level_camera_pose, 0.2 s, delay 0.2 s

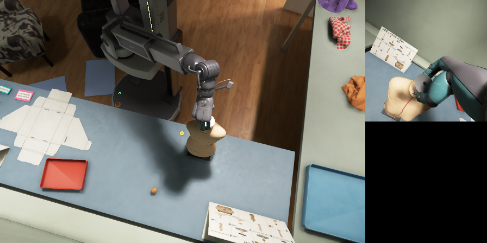R 106 949 345, 14 99 -8, -24 -4 -97, 44, tips 16 16 122, 24 74 123, 6 75 123, -8 29 64, -17 31 56. Base. Camera 2178, 0 94 34, 100 0 0
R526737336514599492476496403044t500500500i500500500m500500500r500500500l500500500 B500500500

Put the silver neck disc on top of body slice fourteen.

R526739337514599492476496403029t503537487i497477495m500482494r500499499l500500501
